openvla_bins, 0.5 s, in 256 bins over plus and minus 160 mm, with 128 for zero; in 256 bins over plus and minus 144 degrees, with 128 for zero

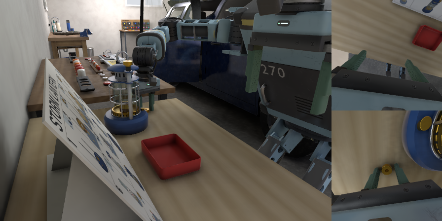R -79 -5 936, 0 93 37, -79 23 -57, 42. L 185 -26 375, 0 93 36, -48 -32 82, 110. Base. Camera 349, 0 -93 -36

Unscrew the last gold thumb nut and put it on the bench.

128 98 116 128 131 129 97 128 128 128 128 128 128 255 128 128 128
